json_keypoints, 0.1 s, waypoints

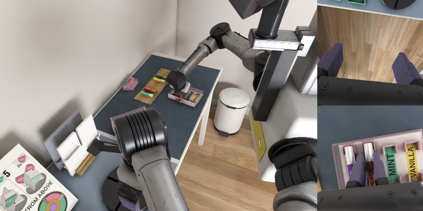R 357 -450 27, -22 -55 -81, -93 36 0, 15. L 401 299 364, 2 0 -100, -32 -95 0, 94. Base. Camera 322 538 834, 13 -72 -68, -99 -16 -1
{"right": {"points": [382.7, -384.8, 123.8, 373.2, -456.7, 26.6, 340.2, -443.8, 26.7]}, "left": {"points": [399.4, 299.4, 484.3, 383.5, 245.2, 364.0, 419.5, 353.3, 364.6]}, "base": [0.0, 0.0, 0.000]}

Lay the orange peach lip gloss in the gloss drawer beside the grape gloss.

{"right": {"points": [382.0, -384.4, 123.8, 377.8, -458.6, 26.9, 335.5, -442.1, 26.8]}, "left": {"points": [399.1, 298.7, 484.1, 382.4, 245.0, 363.7, 419.2, 352.9, 364.4]}, "base": [-0.4, 0.1, 0.001]}
